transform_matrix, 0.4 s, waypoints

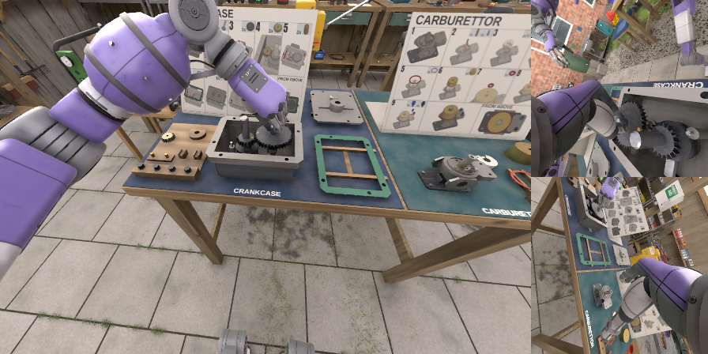R 348 -386 242, 27 -32 -91, 76 65 0, 96, tips 15 -12 123, 21 106 124, 4 106 125, -13 107 122. L 529 37 109, 35 -25 -90, 57 82 -1, 1, tips 17 -35 124, 16 -57 125, 7 -44 65, -10 -35 64. Base. Camera 186 10 353, 63 8 -77, 13 -99 0
right matrix: -0.585 0.764 0.273 0.348 0.693 0.645 -0.322 -0.386 -0.422 0.001 -0.906 0.242; gripper: 0.096; thumb: 0.015 -0.012 0.123; index: 0.021 0.106 0.124; middle: 0.004 0.106 0.125; ring: -0.013 0.107 0.122
left matrix: -0.743 0.573 0.346 0.529 0.514 0.819 -0.255 0.037 -0.429 -0.012 -0.903 0.109; gripper: 0.001; thumb: 0.017 -0.035 0.124; index: 0.016 -0.057 0.125; middle: 0.007 -0.044 0.065; ring: -0.010 -0.035 0.064
base: 0.000 0.000 0.000

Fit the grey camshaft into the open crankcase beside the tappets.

right matrix: -0.584 0.764 0.273 0.348 0.693 0.645 -0.322 -0.385 -0.423 0.001 -0.906 0.242
left matrix: -0.748 0.565 0.349 0.529 0.507 0.825 -0.250 0.037 -0.429 -0.010 -0.903 0.101; gripper: 0.000; thumb: 0.019 -0.066 0.109; index: 0.023 -0.025 0.108; middle: 0.006 -0.044 0.065
